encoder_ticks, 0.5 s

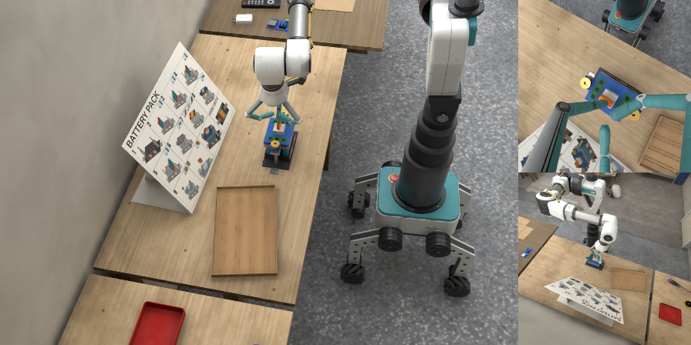R joints 106 -11 -92 85 102 -101 8, 481 188 935, -1 -26 -97, 5 97 -26, 8, tips 0 1 199, 14 8 146, -13 8 146. Torso joints 279. Base. Camera 269 1323 2176, 15 -60 -79, -98 -17 -6
3256,1927,996,3017,3213,895,2143,8,0,1,199,14,8,146,-13,8,146,279,0,0,2048

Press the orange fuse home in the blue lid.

3245,1926,987,3016,3206,904,2142,9,0,-1,201,14,8,146,-13,8,146,278,0,0,2048
